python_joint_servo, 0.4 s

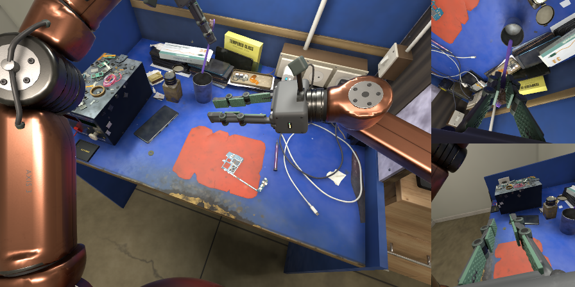R joints 118 63 -85 100 -13 36 -68, 616 123 244, -8 94 -34, 100 9 0, 32. L joints 139 56 -98 47 130 -87 -32, 865 246 254, 24 -35 -91, 82 58 0, 12. Torso joints 105. Camera 311 24 613, 50 18 -85, 34 -94 0
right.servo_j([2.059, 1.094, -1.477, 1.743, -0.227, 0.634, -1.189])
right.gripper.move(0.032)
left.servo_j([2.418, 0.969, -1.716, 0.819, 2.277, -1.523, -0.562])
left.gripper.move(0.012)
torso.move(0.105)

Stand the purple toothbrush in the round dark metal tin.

right.servo_j([2.065, 1.096, -1.477, 1.744, -0.227, 0.634, -1.185])
left.servo_j([2.373, 0.934, -1.783, 0.878, 2.241, -1.508, -0.529])
left.gripper.move(0.000)
torso.move(0.103)
